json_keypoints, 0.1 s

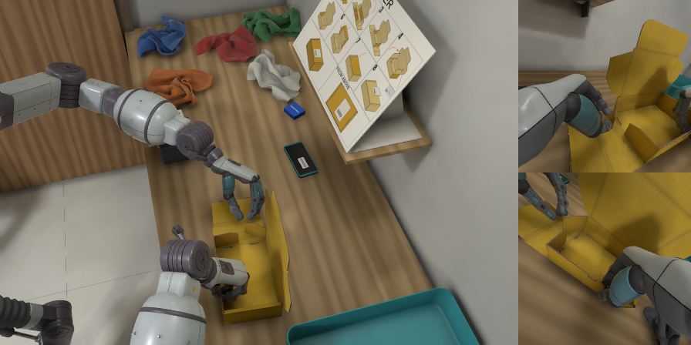R 606 -120 46, -20 1 -98, 98 -1 -20, 0, tips 23 48 153, 28 66 153, 6 64 152. L 722 90 58, -7 -70 -71, -97 21 -12, 10, tips 22 -43 153, 30 -72 155, 6 -73 155. Base. Camera 549 -699 1239, 16 61 -78, 96 -26 0
{"right": {"points": [630.7, -121.0, 163.6, 596.4, -120.2, 48.2, 616.0, -120.3, 44.1], "thumb": [23.4, 48.0, 152.8], "index": [27.8, 65.6, 153.0], "middle": [6.1, 64.0, 152.5]}, "left": {"points": [729.4, 174.0, 143.5, 707.2, 93.3, 56.3, 735.8, 87.0, 59.9], "thumb": [21.6, -42.6, 153.2], "index": [30.2, -72.0, 155.0], "middle": [5.8, -72.9, 154.5]}, "base": [0.0, 0.0, 0.000]}

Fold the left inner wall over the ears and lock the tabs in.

{"right": {"points": [631.1, -121.7, 152.2, 595.1, -121.0, 37.3, 614.6, -121.3, 33.0], "thumb": [25.8, 80.5, 138.1], "index": [29.0, 47.7, 145.4], "middle": [6.7, 55.5, 148.8]}, "left": {"points": [735.3, 167.0, 137.5, 714.5, 86.0, 50.4, 740.5, 80.3, 53.7], "thumb": [20.6, -42.6, 153.2], "index": [30.2, -71.0, 155.0], "middle": [5.8, -72.7, 154.5]}}
